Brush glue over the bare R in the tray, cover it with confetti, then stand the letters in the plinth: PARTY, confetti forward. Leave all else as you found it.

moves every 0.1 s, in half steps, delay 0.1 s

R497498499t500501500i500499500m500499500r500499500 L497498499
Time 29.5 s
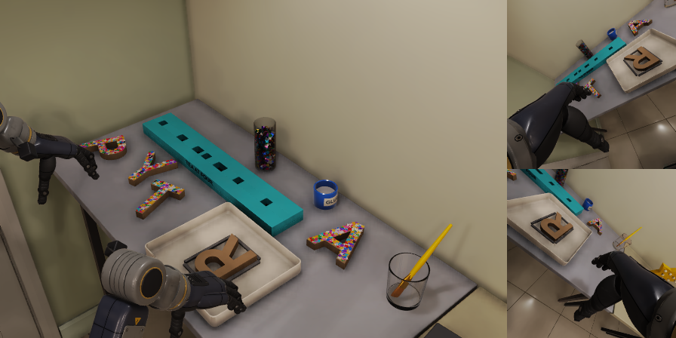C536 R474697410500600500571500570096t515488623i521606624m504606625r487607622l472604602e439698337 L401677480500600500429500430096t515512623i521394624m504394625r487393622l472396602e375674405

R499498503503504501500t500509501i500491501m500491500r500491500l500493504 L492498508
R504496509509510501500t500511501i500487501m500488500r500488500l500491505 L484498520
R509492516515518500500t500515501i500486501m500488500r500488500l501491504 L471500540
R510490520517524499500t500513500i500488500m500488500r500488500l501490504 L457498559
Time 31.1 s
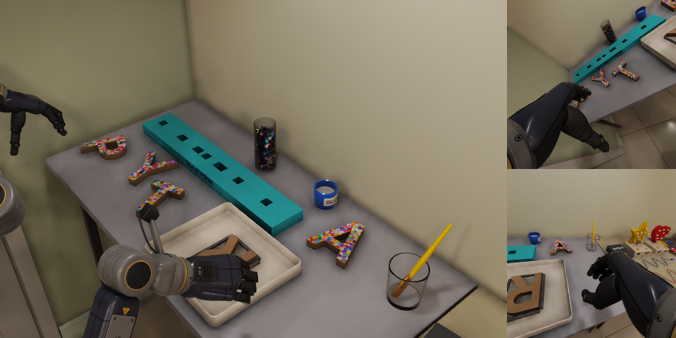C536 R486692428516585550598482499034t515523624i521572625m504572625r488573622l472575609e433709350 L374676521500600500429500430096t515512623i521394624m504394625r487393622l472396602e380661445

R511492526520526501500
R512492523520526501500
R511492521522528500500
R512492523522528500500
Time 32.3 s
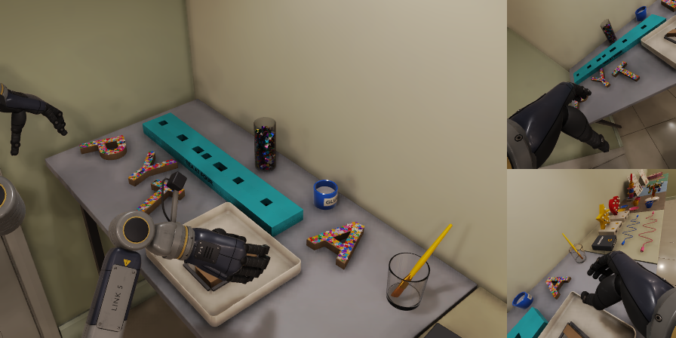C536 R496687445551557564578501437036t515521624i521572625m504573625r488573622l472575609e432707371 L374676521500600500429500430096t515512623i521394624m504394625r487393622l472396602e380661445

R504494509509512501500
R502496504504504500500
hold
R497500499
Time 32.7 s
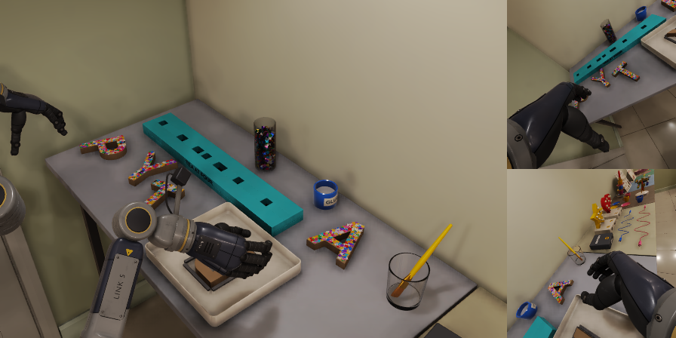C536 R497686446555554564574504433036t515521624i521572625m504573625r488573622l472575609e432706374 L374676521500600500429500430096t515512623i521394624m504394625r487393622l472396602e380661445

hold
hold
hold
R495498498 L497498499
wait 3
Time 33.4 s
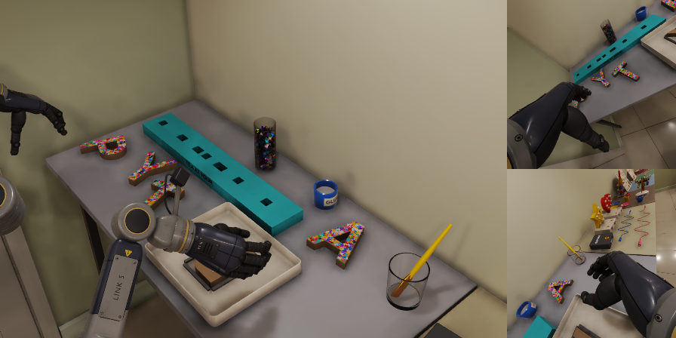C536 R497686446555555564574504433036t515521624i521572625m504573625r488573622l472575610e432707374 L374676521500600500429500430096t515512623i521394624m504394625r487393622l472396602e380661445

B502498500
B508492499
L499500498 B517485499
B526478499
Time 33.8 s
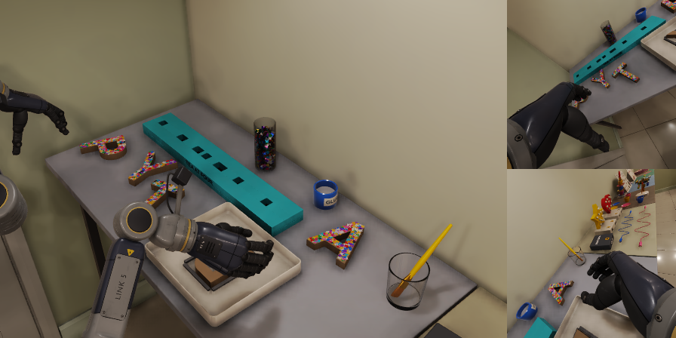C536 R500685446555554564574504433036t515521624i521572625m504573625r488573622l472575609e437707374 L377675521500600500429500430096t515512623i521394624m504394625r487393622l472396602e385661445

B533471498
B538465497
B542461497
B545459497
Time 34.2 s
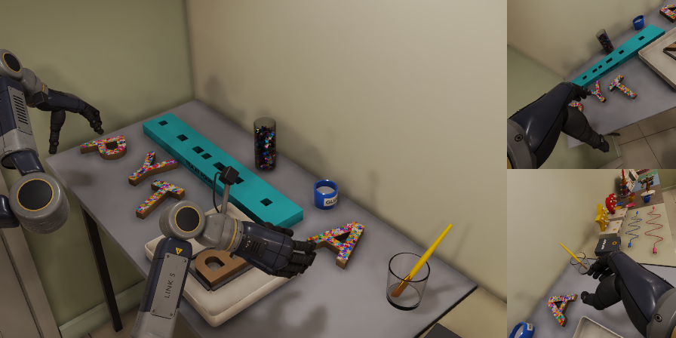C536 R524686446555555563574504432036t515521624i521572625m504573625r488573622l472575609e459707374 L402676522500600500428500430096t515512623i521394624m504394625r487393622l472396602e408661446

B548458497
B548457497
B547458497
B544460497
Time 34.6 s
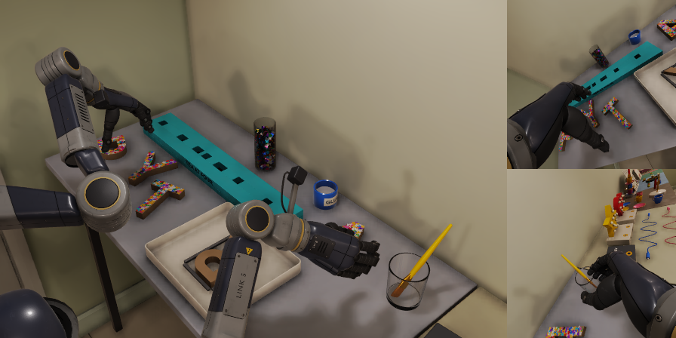C536 R554686446556555563573504432036t515521624i521572625m504573625r488573622l472575610e488707374 L432676522500600500427500431096t515512623i521394624m504394625r487393622l472396602e437661446

B540464498
B535468498
B529474498
B521481498
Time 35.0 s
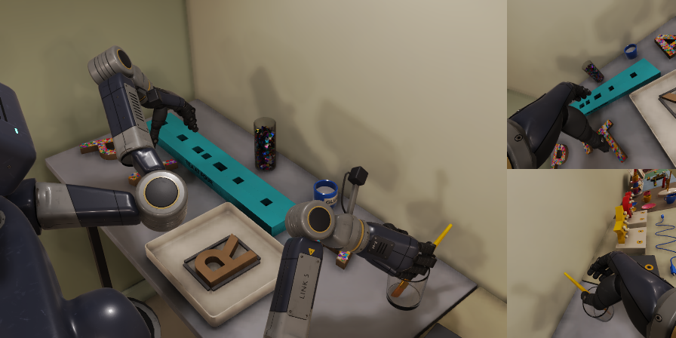C536 R576686445556555562572504431036t515521624i521572625m504573625r488573622l472575609e509707374 L455676522499600500427500432096t515512623i521394624m504394625r487393622l472396602e459661446

B513489499
hold
hold
hold
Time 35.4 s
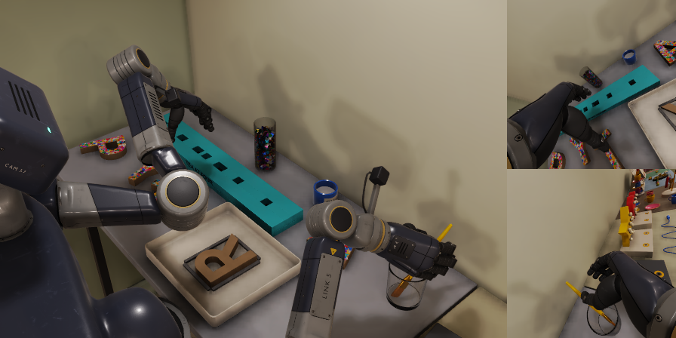C536 R580686445556555562572504431036t515521624i521572625m504573625r488573622l472575609e513707374 L458676522500600500427500432096t515512623i521394624m504394625r487393622l472396602e463661447

hold
hold
hold
hold
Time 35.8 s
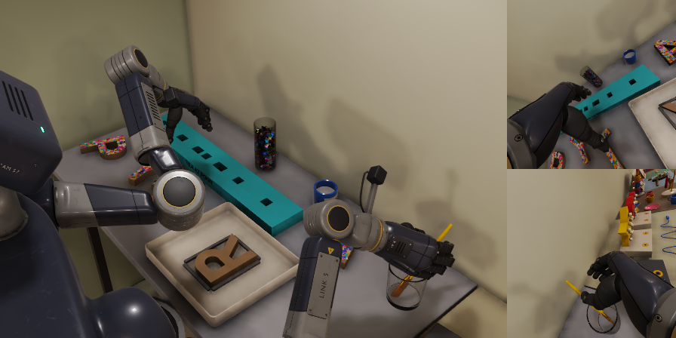C536 R580686445556555562572504431036t515521624i521572625m504573625r488573622l472575609e513707374 L459676522500600500427500432096t515512623i521394624m504394625r487393622l472396602e463661446

hold
R502506506
R509516516
R515524526
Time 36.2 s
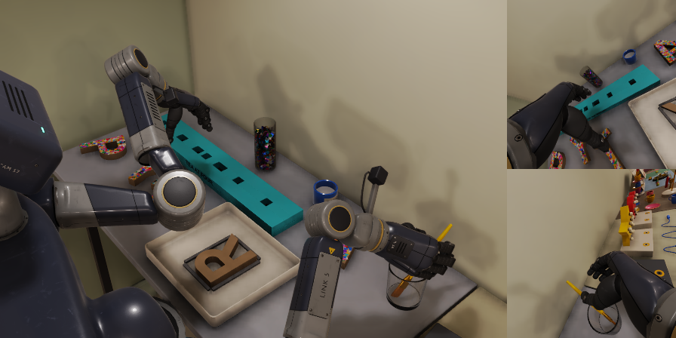C536 R581688446556555562572504431036t515521624i521572625m504573625r488573622l472575609e513707374 L459676522500600500427500432096t515512623i521394624m504394625r487393622l472396602e463661446

R520528533
R519524529
R513518521
R510512513
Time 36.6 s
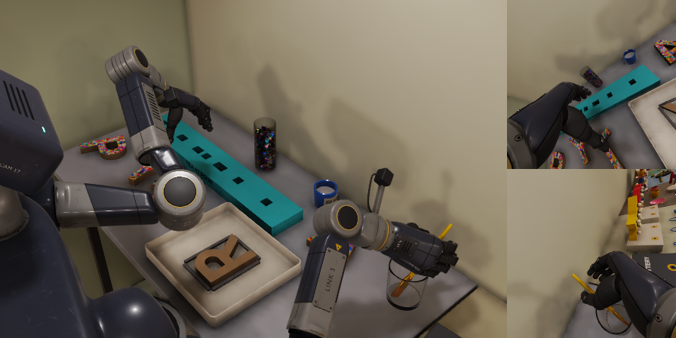C536 R585694453556555562572504431036t515521624i521572625m504573625r488573622l472575609e513706377 L459676522500600500427500432096t515512623i521394624m504394625r487393622l472396602e463661446

R509508511
R505504507
hold
hold
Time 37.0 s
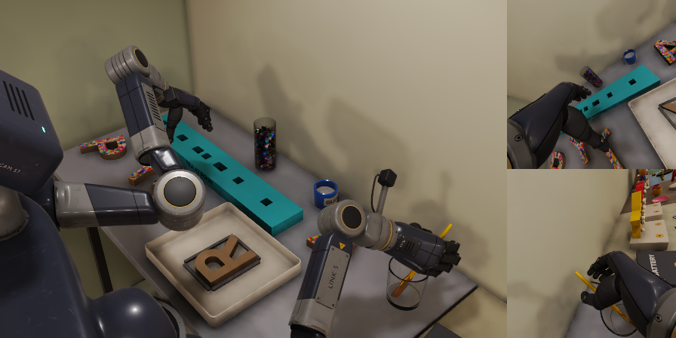C536 R587695454556554562572504431036t515521624i521572625m504573625r488573622l472575609e513705378 L459676522500600500427500432096t515512623i521394624m504394625r487393622l472396602e463661446

Rt500505500i500496500m500496500r500495500l500497500
Ri500495500m500495500l500496500
Rt500505500i500495500m500495500r500495500l500496500
Rt500505500i500495500m500495500r500495500l500495500
Rt500504500i500495500m500495500r500495500l500495500
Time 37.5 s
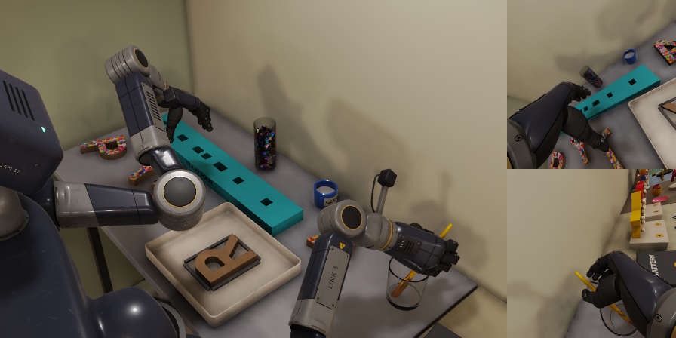C536 R587695454556555562572504431025t515527624i521566625m504567625r488567622l472570610e513705378 L459676522500600500427500432096t515512623i521394624m504394625r487393622l472396602e463661446

Rt500504500i500495500m500495500r500495500l500495500
Rt500504500i500495500m500495500r500495500l500494500
Rt500504500i500495500m500495500r500495500l500494500
Rt500504500i500495500m500495500r500495500l500494500
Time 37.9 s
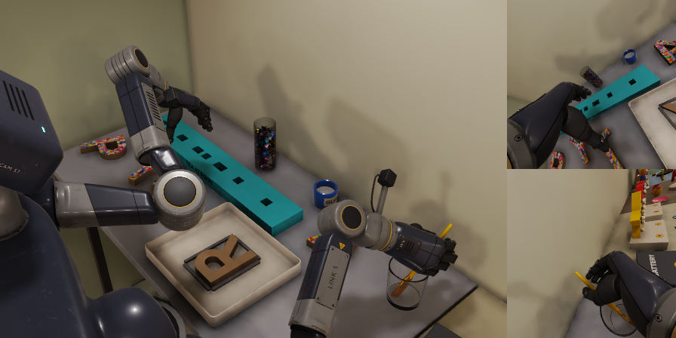C536 R587695454556555562572504431014t515532624i521560626m504561625r488561622l472563610e513705378 L459676522500600500427500432096t515512623i521394624m504394625r487393622l472396602e463661446

Rt500504500i500494500m500495500r500494500l500494500
Rt500504500i500494500m500495500r500494500l501494500
Rt500501500m500495500r500494500l501494500
Rt499500500i500500499m500495500r500495500
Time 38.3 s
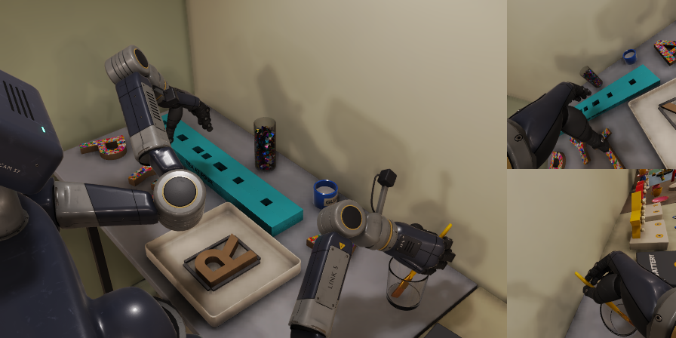C536 R587695454556555562572504431006t515534625i521556626m504555625r488554622l472556610e513705378 L459676522500600500427500432096t515512623i521394624m504394625r487393622l472396602e463661446

Rt500505499i500496499m500500499r500495500l500495500
Rt501512497i500494498m500500499
Rt501518494i499490497m500498498
Rt501519493i499490496r501496498
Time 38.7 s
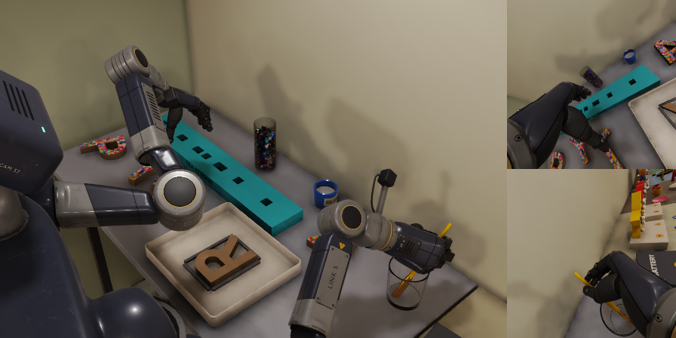C536 R587695454556555562572504431005t516535625i521555626m504554625r487550623l472551610e513705378 L459676522500600500427500432096t515512623i521394624m504394625r487393622l472396602e463661446

Rt501518494i499489496m500496499l500499499
hold
hold
hold
R496484500502500495500
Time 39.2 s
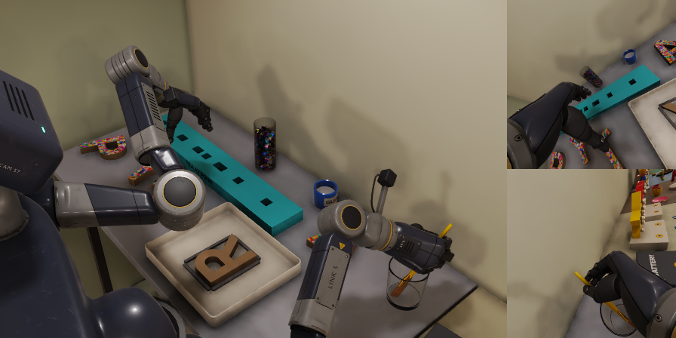C536 R587695454556555562572504431004t516535625i522555626m504553625r488550622l472550609e513705378 L459676522500600500427500432096t515512623i521394624m504394625r487393622l472396602e463661446

R493466499504500490500
R491446495506500484500e508494494
R489430494509500479500e510492494
R484418494510500476500e509492496
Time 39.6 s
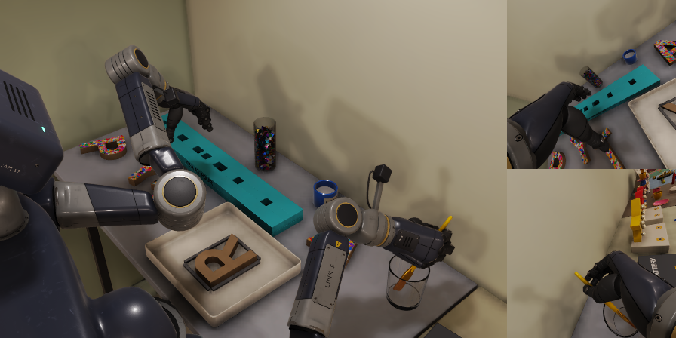C536 R586686454561547564573500431004t516535625i522555626m504553625r488550622l472550609e514704377 L459676522500600500427500432096t515512623i521394624m504394625r487393622l472396602e463661447

R481412495512498476500e508490499
R475420513512492478500e508490503
R467436535512484482500
R459458558512474486500
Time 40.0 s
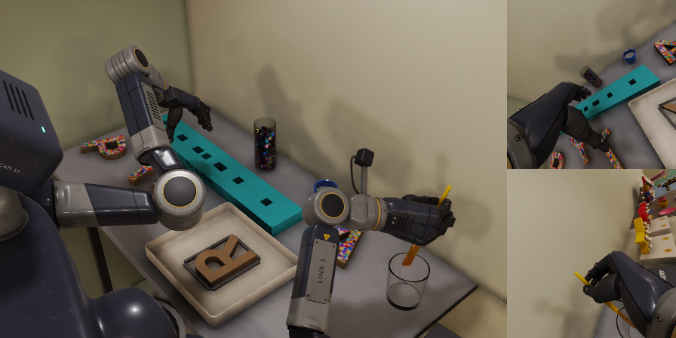C536 R581668456564530570575493434004t516535625i522555626m504553625r488550622l472550609e516702378 L459676522500600500427500432096t515512623i521394624m504394625r487393622l472396602e463661447

R454478573510468492500
R453490580508466494500e497498508
R453496580510464494500e499498507
R453500580510464492500e497500508
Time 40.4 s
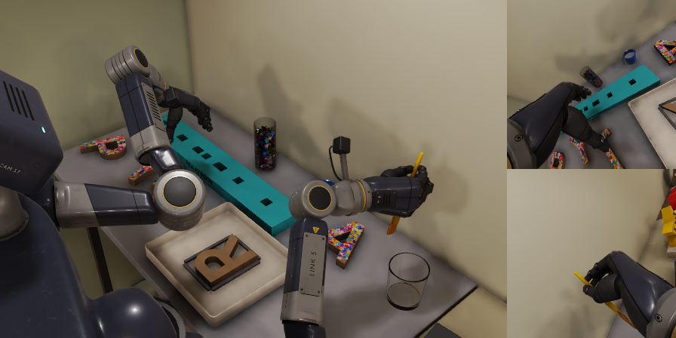C536 R571663473547520586588492453004t516535625i522555626m504553625r488550622l472550609e515702380 L459676522500600500427500432096t515512623i521394624m504394625r487393622l472396602e463661446

R453504580508464492500e496500510
R453506580508466494500e496498512
R455508579510466494500e497496514
R454510582510464494500e496494517
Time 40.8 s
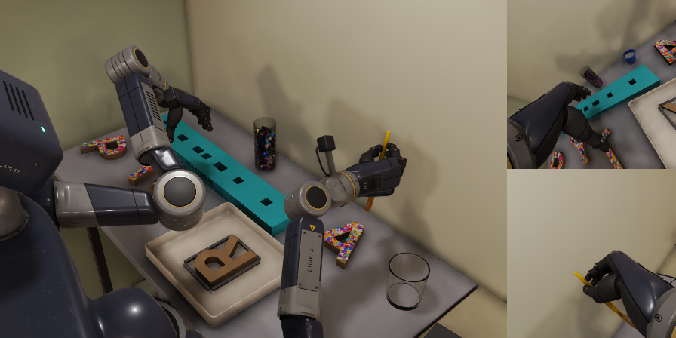C536 R560664492523512596597490478004t516535625i522555626m504553625r488550622l472550609e514702383 L459676522500600500427500432096t515512623i521394624m504394625r487393622l472396602e463661446

R456514581508464494500e496490521
R455518579508466492500e495488526
R455522579508466494500e492488534
R457526579508468494500t500517494m501496498r500497499e485490541
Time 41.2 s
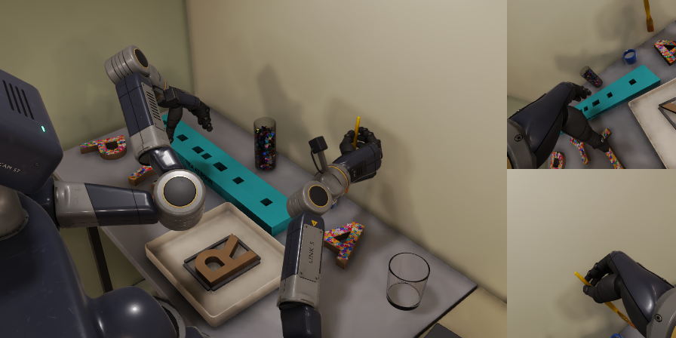C536 R549667510497505600599486504004t516535625i522555626m504553625r488550622l472550609e513700389 L459676522500600500427500432096t515512623i521394624m504394625r487393622l472396602e463661446

R463526572508470494500
R470522553507476495500
R480516534503486497500
R491508515502494499500
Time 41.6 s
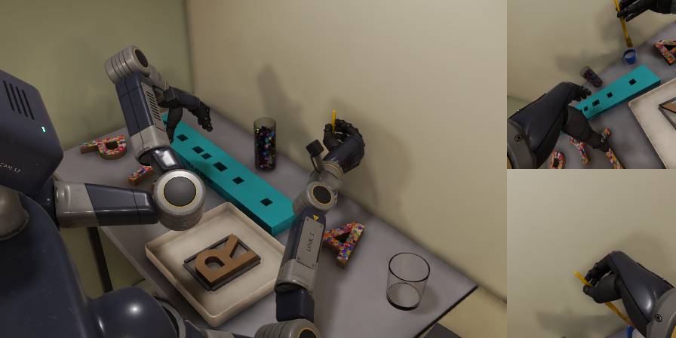C536 R541673525477500597596482523004t516535625i522555626m505553625r487550622l472550609e508699397 L459676522500600500427500432096t515512623i521394624m504394625r487393622l472396602e463661446

R496500502
hold
hold
hold
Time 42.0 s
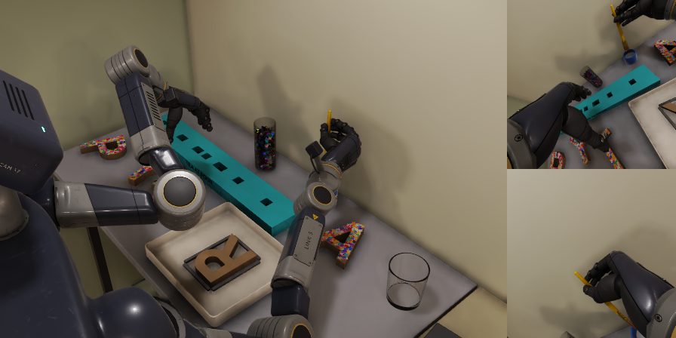C536 R540673526475500597595481524004t516535625i522555626m505553625r487550622l472550609e507699398 L458676522500600500427500432096t515512623i521394624m504394625r487393622l472396602e463661446

hold
hold
R500498496
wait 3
R499508498
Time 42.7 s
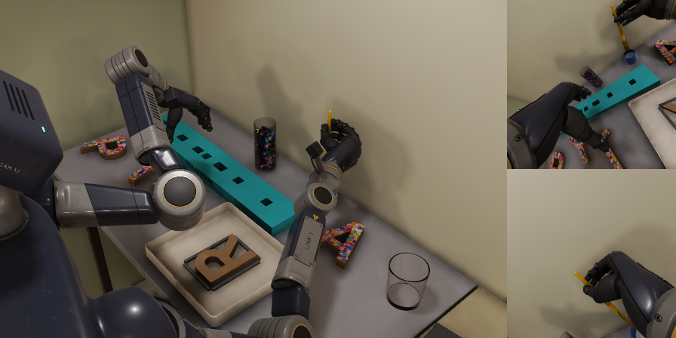C536 R540674525475500597595481524004t516535625i522555626m505553625r487550622l472550609e507699397 L459676522500600500427500432096t515512623i521394624m504394625r487393622l472396602e463661446

R499520498499500498500
R500532500r501496498
R500538500
R499542498
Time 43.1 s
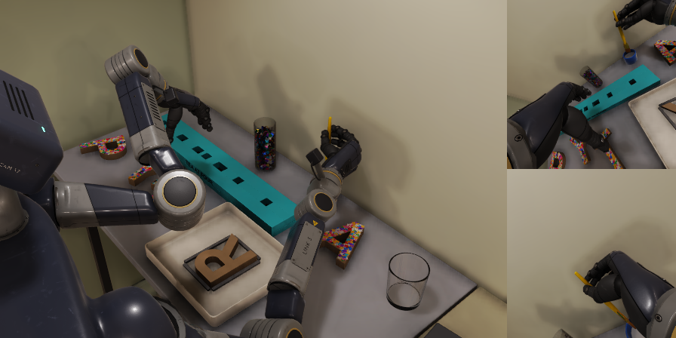C536 R541680526475500597595481524004t516535625i522555626m505553625r487549622l472550609e502703399 L459676522500600500427500432096t515512623i521394624m504394625r487393622l472396602e463661446

R499538498
R499532498
R498524496
R498514496
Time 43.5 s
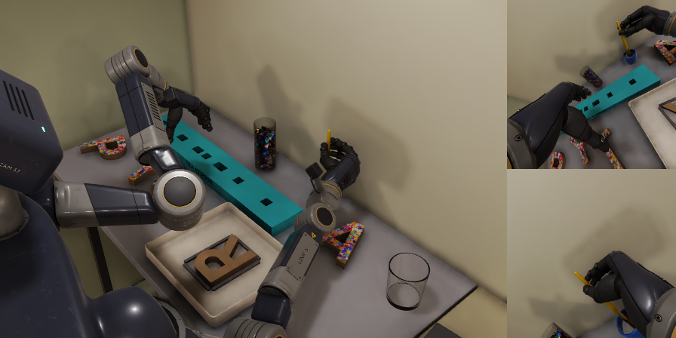C536 R541688526475500597595481524004t516535625i522555626m505553625r487549622l472550609e495706401 L458676522500600500427500432096t515512623i521394624m504394625r487393622l472396602e463661446

hold
hold
hold
hold
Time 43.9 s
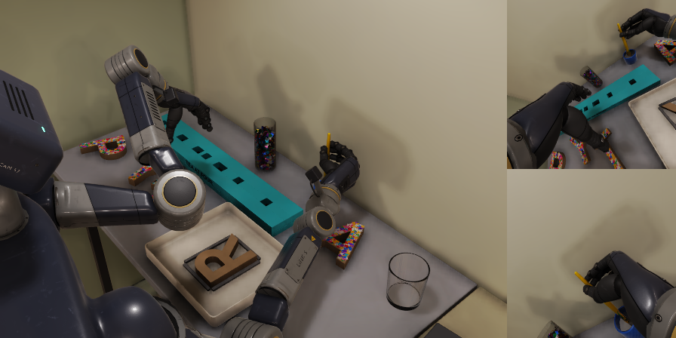C536 R541689526475500597595481524004t516535625i522555626m505553625r487549622l472550609e494706401 L458676522500600500427500432096t515512623i521394624m504394625r487393622l472396602e463661446

hold
hold
R498496496
hold
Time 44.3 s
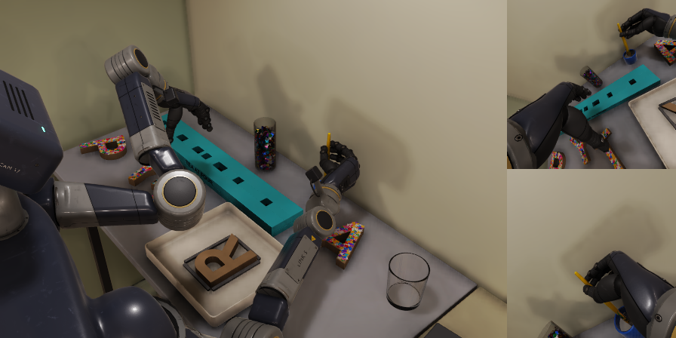C536 R541689526475500597595481524004t516535625i522555626m505553625r487549622l472550609e494706401 L458676522500600500427500432096t515512623i521394624m504394625r487393622l472396602e463661446

R499496498
hold
R497494499 L498498501
R497484497 L492492508
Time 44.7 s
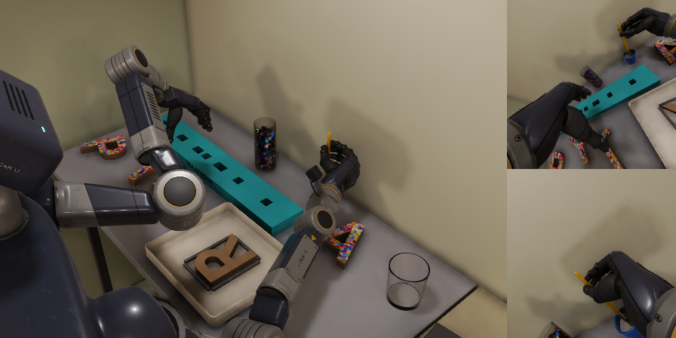C536 R541688526475500597595481524004t516535625i522555626m505553625r487549622l472550609e495706401 L458676523500600500427500432096t515512623i521394624m504394625r487393622l472396602e463661447

R498468496 L483484516
R501460497e516490496 L467472531e494456533
R499462498e530480494 L457464544e489438546
R499466498e532480493 L453460548e482450557
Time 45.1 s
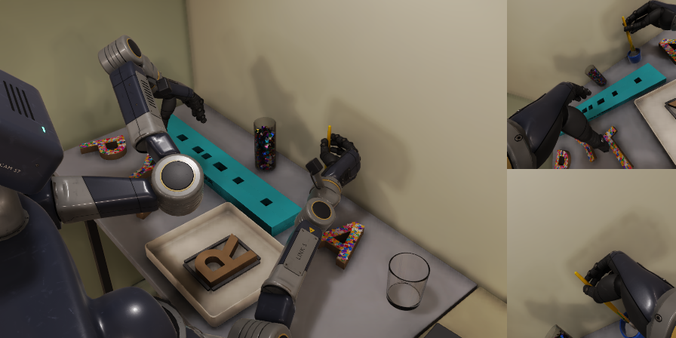C536 R540682526475500597595481524004t516535625i522555626m505553625r487549622l472550609e500704399 L452670529500600500427500432096t515512623i521394624m504394625r487393622l472396602e462652454

R500478496e518488497 L454460545e477462559
R497488497e508494499 L467470535e481462538
R498484496e509492501 L479480522e487462516
R500486496 L489488509e495480504
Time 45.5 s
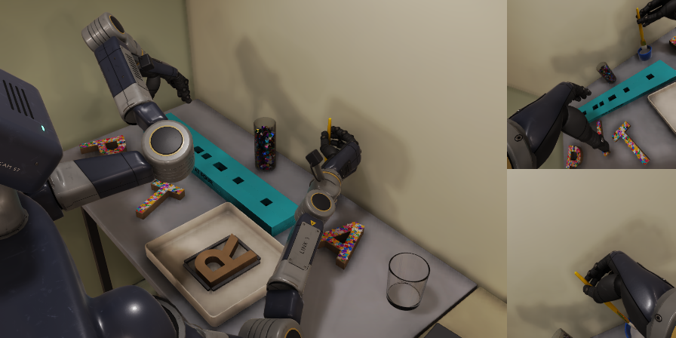C536 R540678526475500597595481524004t516535625i522555626m505553625r487549622l472550609e504701398 L445664538500600500427500432096t515512623i521394624m504394625r487393622l472396602e458643463

R500488496 Le498494501
R499488498
R499486498
R497480497
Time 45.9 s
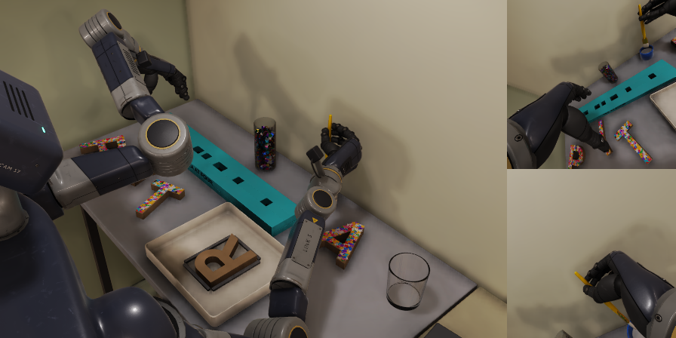C536 R541676526475500597595481524004t516535625i522555626m505553625r487549622l472550609e506700398 L445663538500600500427500432096t515512623i521394624m504394625r487393622l472396602e457642463

R492480492501498497500
R474488478502490495500
R452500463503480492500
R434508451504474490500
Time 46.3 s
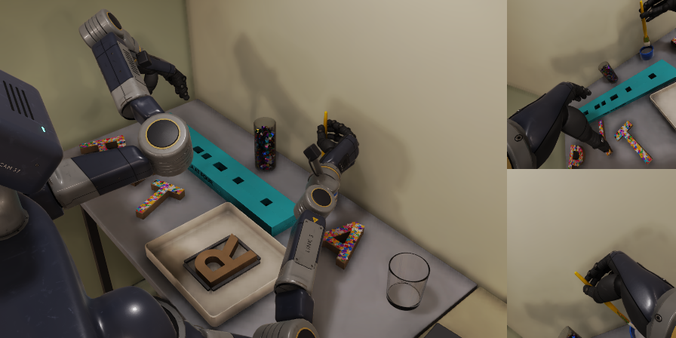C536 R535674522468500595592477531004t516535625i522555626m505553625r487549622l472550609e511700392 L445663538500600500427500432096t515512623i521394624m504394625r487393622l472396602e457642463

R422508443506470489500
R418510443505468487500
R418510443505468487500
R418508443505466487500
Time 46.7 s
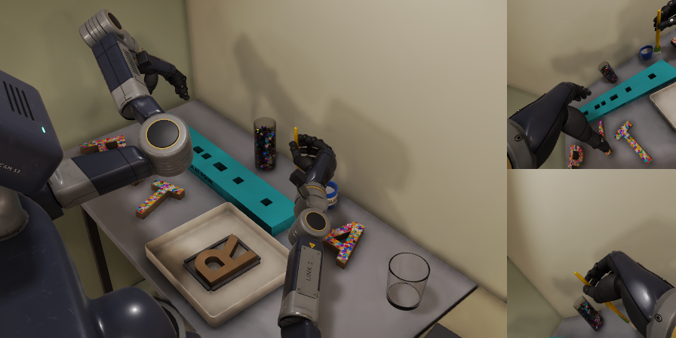C536 R517676509448500585581468550004t516535625i522555626m505553625r487549622l472550609e514704378 L445663538500600500427500432096t515512623i521394624m504394625r487393622l472396602e457642463

R418510443505466487500e503512455
R418510443505468487500e497514462
R417510446505468485500
R417508446506468484500
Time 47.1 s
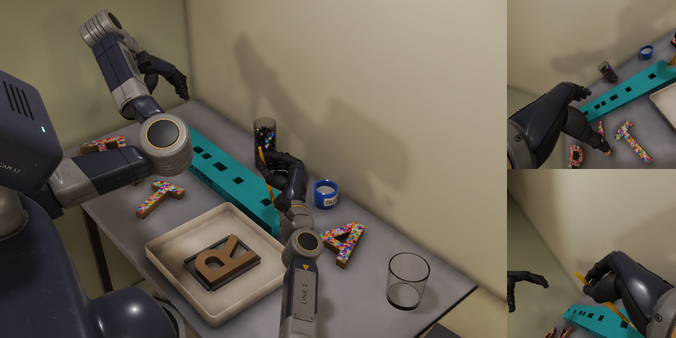C536 R498679497429504570563458566004t516535625i522555626m505553625r487549622l472550609e515707369 L445663538500600500427500432096t515512623i521394624m504394625r487393622l472396602e457642463

R419508445507468486500
R422508448505468487500
R428506452504472488500
R446504464503478492500
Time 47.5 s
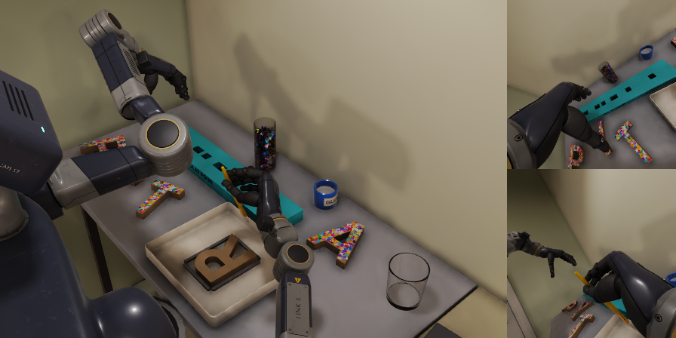C536 R480681484415509553542450576004t516535625i522555626m505553625r487549622l472550609e515708363 L445663538500600500427500432096t515512623i521394624m504394625r487393622l472396602e457642463

R467502477502486495500
R482502488501492497500e496504500
R494500496
hold
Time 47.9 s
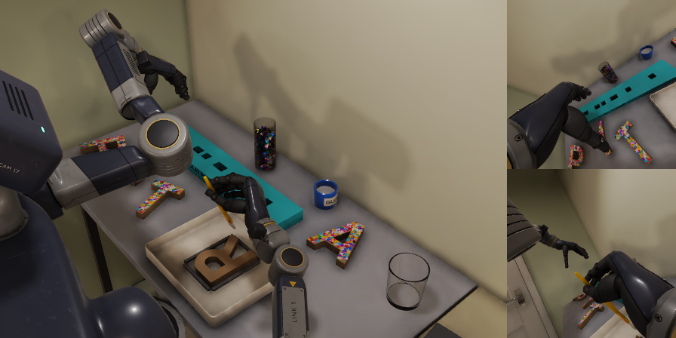C536 R476681481412510547536448578004t516535625i522555626m505553625r487549622l472550609e514708362 L445663538500600500427500432096t515512623i521394624m504394625r487393622l472396602e457642463

hold
hold
hold
hold
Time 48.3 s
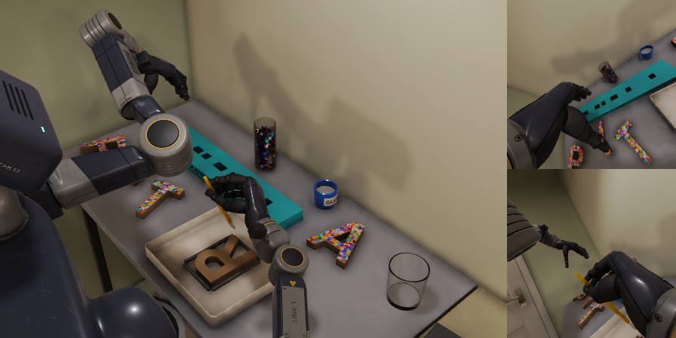C536 R476681481412510547536448578004t516535625i522555626m505553625r487549622l472550609e514708362 L445663538500600500427500432096t515512623i521394624m504394625r487393622l472396602e457642463

R498500501
hold
R499500498
hold
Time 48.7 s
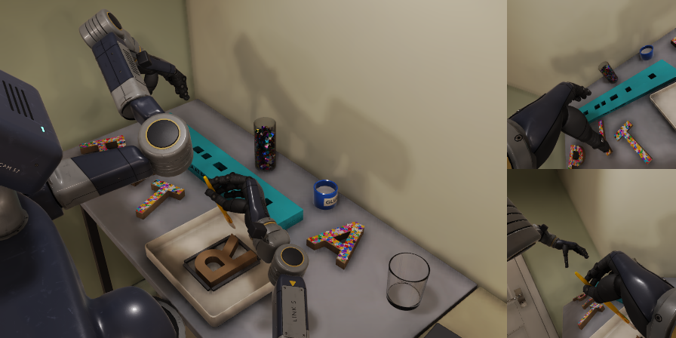C536 R476682482412510547536448578004t516535625i522555626m505553625r487549622l472550609e514708363 L445663538500600500427500432096t515512623i521394624m504394625r487393622l472396602e457642463

hold
R499512498499502498500
R498526496497504497500
R498534494495502498500
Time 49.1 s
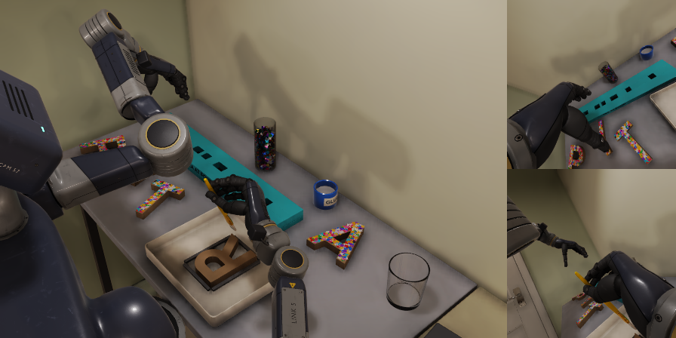C536 R476685481413511548536449578004t516535625i522555626m505553625r487549622l472550609e514709361 L445663538500600500427500432096t515512623i521394624m504394625r487393622l472396602e457642463

R495532489497502497500
R492524482
R487512473499500498500
R485506465t499517494m500495497
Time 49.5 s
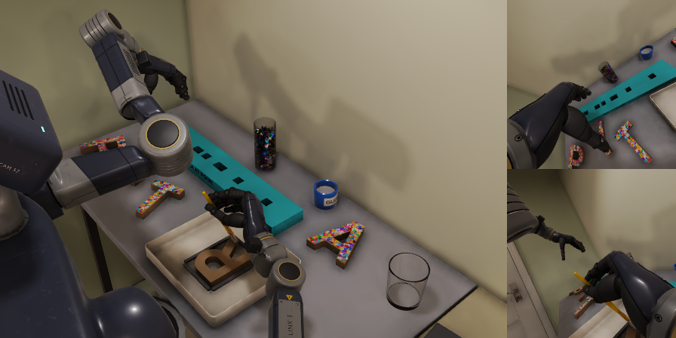C536 R474690478414513549536450578004t515535625i522554626m505553625r487550622l472550609e511711357 L445663538500600500427500432096t515512623i521394624m504394625r487393622l472396602e457642463

R485502459
R480500456
R479498459t501518494i499492497m500496497r502493497
R484498466498492501500
